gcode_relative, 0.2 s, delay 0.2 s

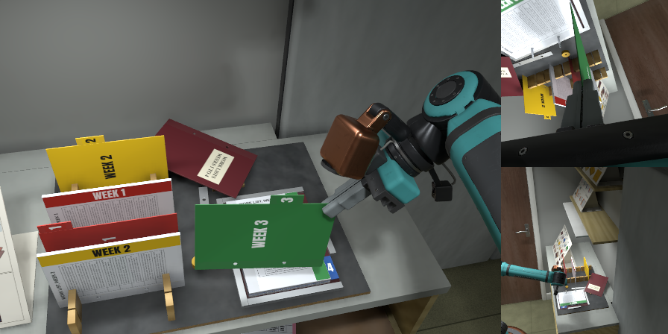R 449 -330 1022, 48 48 -74, -64 76 7, 0. Base. Camera 294 136 1572, 38 -59 -71, -81 -58 5

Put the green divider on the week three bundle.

G91 G1 X-4.2 Y2.3 Z2.0 A6.0 B2.8 C-11.6 S0.0
